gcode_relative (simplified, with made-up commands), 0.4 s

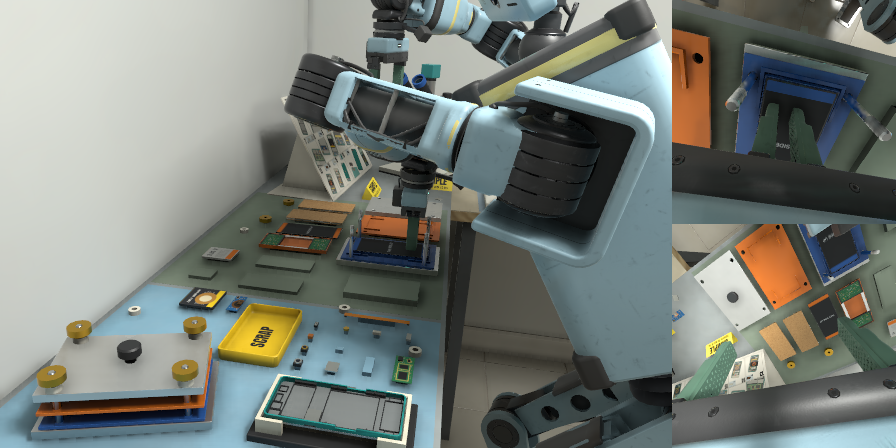R 477 -202 1066, 0 0 -100, 0 100 0, 110. L 348 -88 798, 0 0 -100, -29 96 0, 14. Base. Camera -13 914 1221, 44 -83 -35, -87 -48 3

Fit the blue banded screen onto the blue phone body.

T1 G91 G1 X17.5 Y2.8 Z-31.0 A0.0 B0.0 C2.0 S74.0
T2 G91 G1 X4.4 Y4.7 Z33.0 A0.0 B0.0 C0.0 S13.7
